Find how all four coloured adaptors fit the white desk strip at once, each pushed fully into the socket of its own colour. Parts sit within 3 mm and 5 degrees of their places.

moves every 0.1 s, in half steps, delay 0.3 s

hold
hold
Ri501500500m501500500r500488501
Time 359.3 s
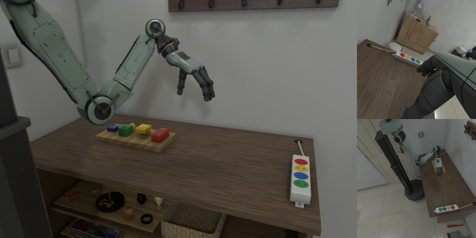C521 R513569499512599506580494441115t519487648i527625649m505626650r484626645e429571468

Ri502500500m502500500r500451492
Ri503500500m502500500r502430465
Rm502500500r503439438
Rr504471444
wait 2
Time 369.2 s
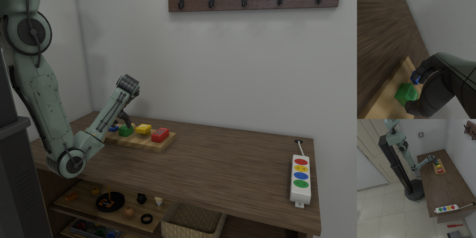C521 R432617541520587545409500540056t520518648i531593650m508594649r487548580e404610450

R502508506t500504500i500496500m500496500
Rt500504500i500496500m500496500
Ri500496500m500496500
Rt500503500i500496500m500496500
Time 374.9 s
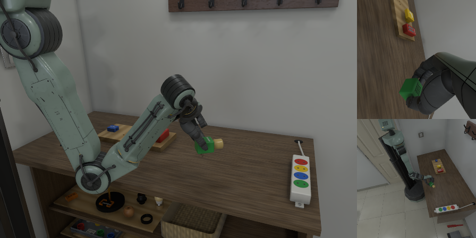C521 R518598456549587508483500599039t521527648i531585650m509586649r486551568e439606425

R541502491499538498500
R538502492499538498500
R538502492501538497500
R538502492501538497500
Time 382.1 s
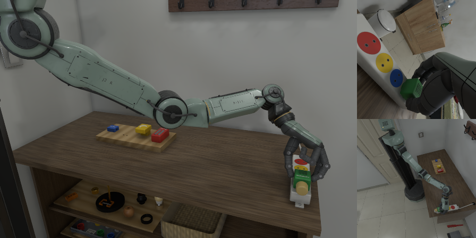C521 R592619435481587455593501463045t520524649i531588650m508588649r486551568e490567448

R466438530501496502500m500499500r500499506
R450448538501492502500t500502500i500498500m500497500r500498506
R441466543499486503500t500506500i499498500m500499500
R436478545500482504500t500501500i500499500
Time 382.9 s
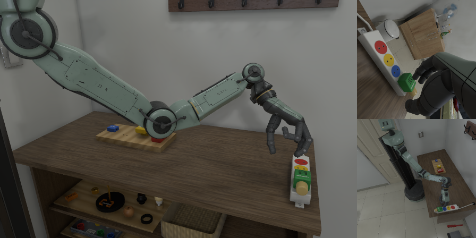C521 R577602448487587453597502476054t520521649i531593650m508594650r486548579e477581452

R427502546500460506500
R429502543503462508500
R427502544503462508500
R429502543502460506500
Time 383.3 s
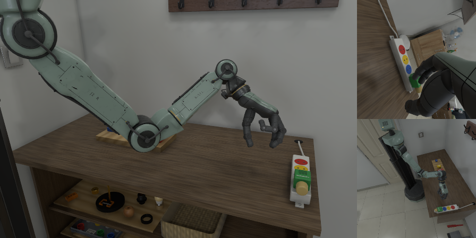C521 R561601458498587452600504503054t520519649i531593650m508593649r486548579e463592451

R429502543502460506500
R428502542502462506500
R429502543503462508500
R429502543503460508500
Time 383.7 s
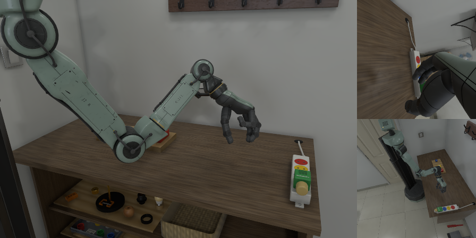C521 R544601469511588454593508537054t520519649i531593650m508593649r486548579e451599449

R429502543502460506500
R428502542502460506500
R429502543502460506500
R431502543503460508500
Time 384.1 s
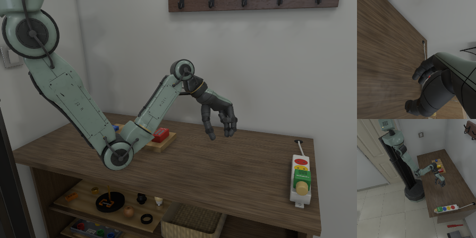C521 R530601478520589460579510560054t520519649i531593650m508593649r486548579e442603447

R431502543503460508500
R431502543502460506500
R428502542502460506500
R428500542502460506500
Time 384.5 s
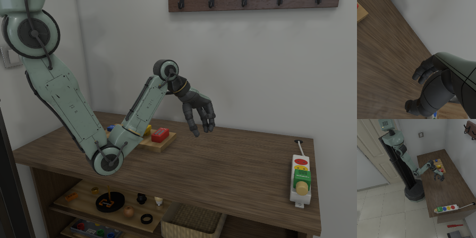C521 R515601488528591468557511582054t520519649i531593650m508593649r486548579e435606445

R431500543503460508500
R432502542503460508500
R431502543502460506500
R431502543502462506500
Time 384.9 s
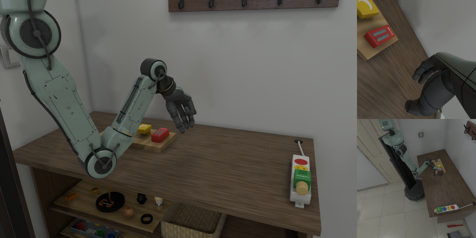C521 R499601497534592478529512595054t520519649i531593650m508593649r486548579e431607444

R431502543503462508500
R431502543505460507500
R432502542504460505500
R432502540504460505500
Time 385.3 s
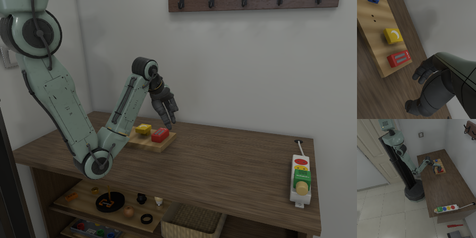C521 R484601507535593490499511599054t520519649i531593650m508592649r486548579e428608445

R432502542506460504500
R432502542507460506500
R432502542507460506500
R432502542504462505500
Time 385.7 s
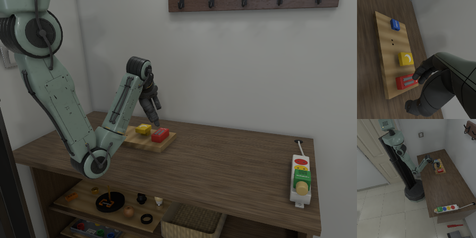C521 R469601517534594503469508595054t520519649i531593650m508592649r486548579e425608446

R433500544504462505500
R433500544505460507500
R431502545505460507500
R429502545504460505500
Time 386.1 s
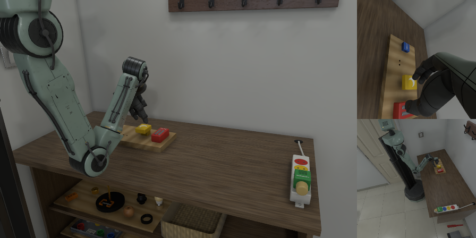C521 R453602527528595515442504581054t520519649i531593650m508592649r486548579e424607449

R424504549502462506500
R416504556500464504500
R415508559497468503500
R419510558497476503500
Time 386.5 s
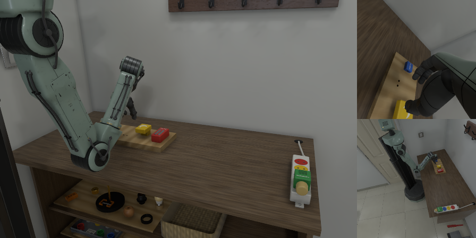C521 R437602537519595525420500560054t520519649i531593650m508592649r486548579e424606456

R433516548497486503500
R455526534499494503500
R478526521
R493516509501500502500
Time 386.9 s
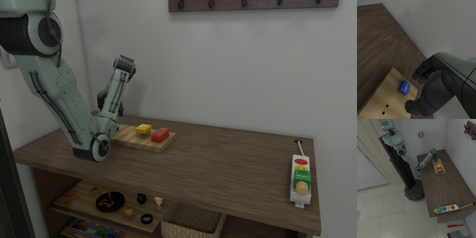C521 R419604549512596526409500542054t520519649i531593650m508592649r486548579e421603465

hold
hold
hold
R505522507
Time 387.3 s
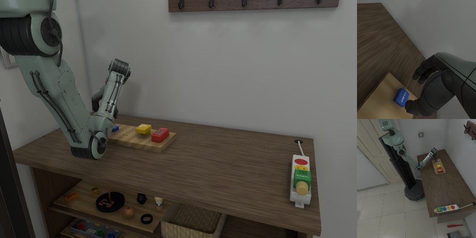C521 R414608553511596525409500541054t520519649i531593650m508592649r486548579e420603465

R507546512500502500500
R507552514
R505546513
R503540509
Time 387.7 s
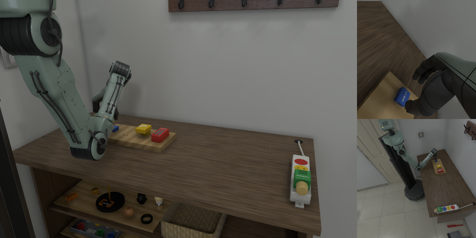C521 R415613555511596525409500541054t520519649i531593650m508592649r486548579e419604463

R505534507t500501500i500498500m500499500
R505526507t500505500i500494500m500496500
R502520506
R501510502i500494500m500496500
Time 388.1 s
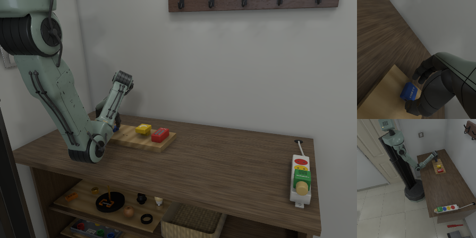C521 R416623557511596525409500541053t520519649i531592650m508592649r486548579e419605461

Rt500504500i500494500m500496500
Ri500494500m500496500
Rt500499500i500497499m500496500
Ri500499499m500496500
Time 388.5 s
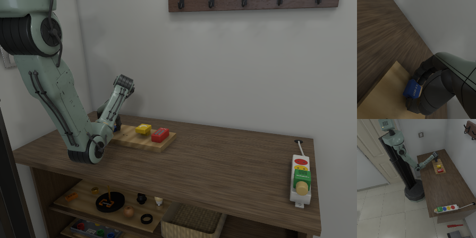C521 R417625558511596526409499541042t520524649i531585650m508587649r486548579e419605460

Rt500502500i500497499m500501500
R500500500t501520496i499490498m499495498r500501498
R500492500t503536490i498483496m499487495r500500496
R500484500t505546483i497477493m499479492
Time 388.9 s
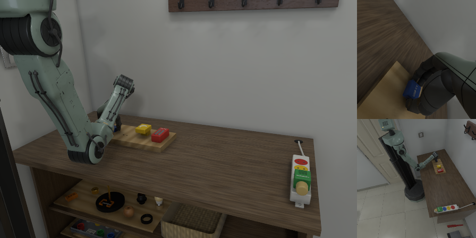C521 R417625558511596525409500541042t519522649i531584650m508584650r486548579e419605460

R500472500t505543484i497476493r500500496
R500464500i497475493m499479492r500500497
R500458500t505543484r500501497
R500460500r500501497
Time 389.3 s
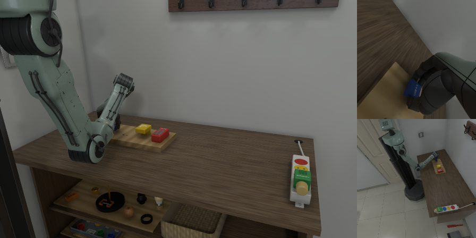C521 R417621558511596526409500541037t519527648i531583650m508584649r486548575e419604462

R500474500
Rt506543484r500501497
hold
Rr500501497
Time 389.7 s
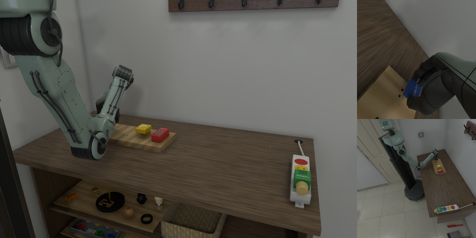C521 R417614558511596526409500541037t519527648i531583650m508584649r486549571e420603465

R500496500
R506474498
R515452490r500501499
R542452474500504500500
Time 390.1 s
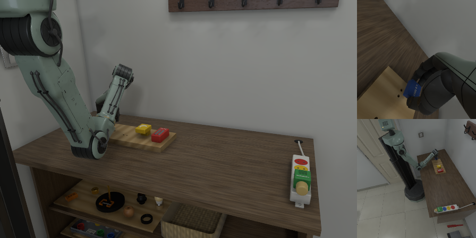C521 R417614558511596525409500541037t519527648i531583650m508584649r486550568e420603465

R569462457500510500500
R585472447500518500500
R592484443502528499500
R589492446500534500500
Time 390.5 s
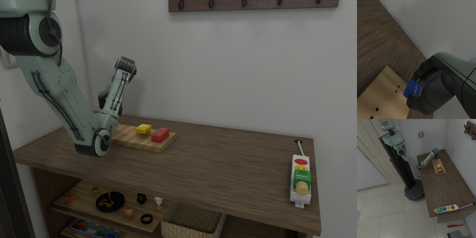C521 R428603551512596526411499546037t519527648i531583650m508584649r486551567e424602466

R582496451498538501500
R575498455497540499500
R569500457497542499500
R568500458497542499500
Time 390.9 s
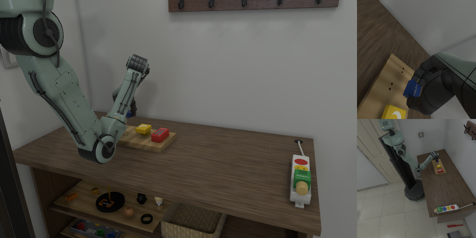C521 R447601539518596522426498568037t519527648i531583650m508584649r486551567e429604458

R568500458499540498500
R568500460499540498500
R568502460499542498500
R568500460499542498500
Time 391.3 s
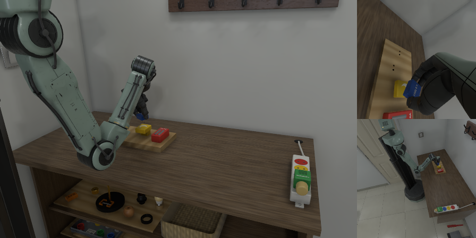C521 R461601531523596516447499585037t519527648i531583650m508584649r486551567e429606452

R569500457500542500500
R569500457500542500500
R568500460499540498500
R568500460499540498500
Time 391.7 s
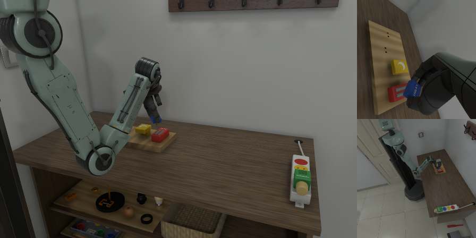C521 R476601521526596508477499597037t519527648i531583650m508584649r486551567e430607447

R568500460499542498500
R570500459499542498500
R570500459499540498500
R568500460499540498500
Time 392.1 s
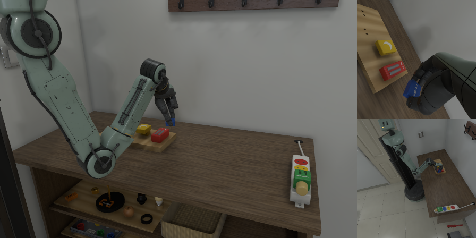C521 R492601511527596499508498600037t519527648i531583650m508584649r486551567e431607445

R568500460499540498500
R571500461499540498500
R571500461499542498500
R570500459499542498500
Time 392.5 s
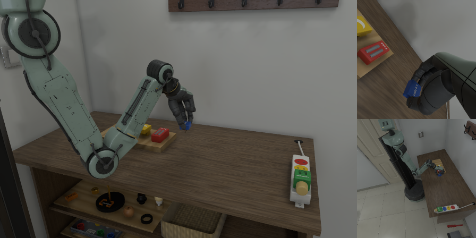C521 R507601502526596491538498592037t519527648i531583650m508584649r486551567e435606444

R572498458499540498500
R570500459499540498500
R570500459499540498500
R571498461499540498500
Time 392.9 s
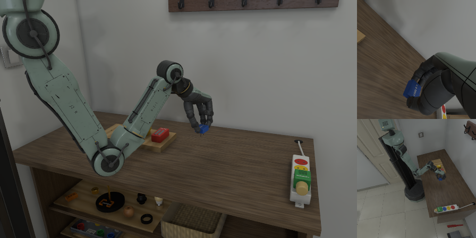C521 R525601491521596483568498573037t519527648i531583650m508584649r486551567e440604445

R571498461499542498500
R570500459499542498500
R572500458499540498500
R573500460499540498500
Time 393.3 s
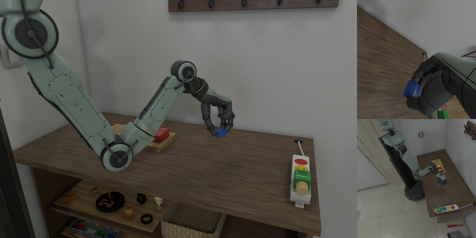C521 R540601482514596477588498548037t519527648i531583650m508584649r486551567e448601447

R573500460499540498500
R572500458499540498500
R572498458499540498500
R572498458499540498500
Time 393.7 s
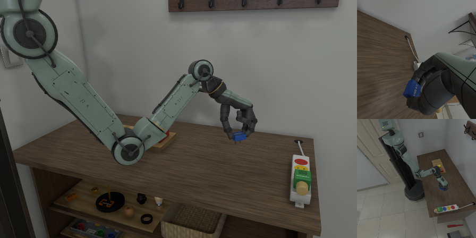C521 R554601473508596474597498523037t519527648i531583650m508584649r486551567e458596449

R572500458499540498500
R576502457499540498500
R579504454499540498500
R581508453501534497500
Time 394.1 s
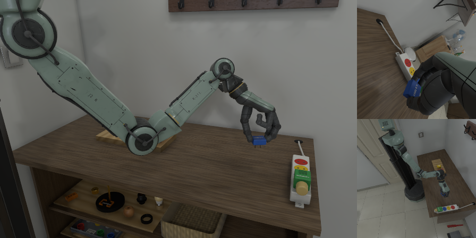C521 R569601463499596473600498491037t519527648i531583650m508584649r486551567e469588450

R581510453501526497500
R573518456499520498500
R566530461499514498500
R548538474499508498500
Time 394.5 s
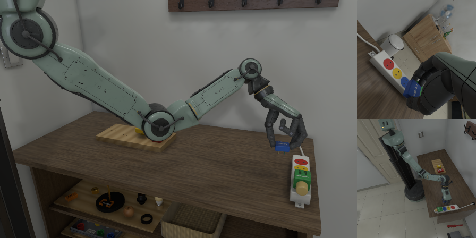C521 R589603451492596475593499464037t519527648i531583650m508584649r486551567e483575450

R525540487
R508530499
hold
R499502503
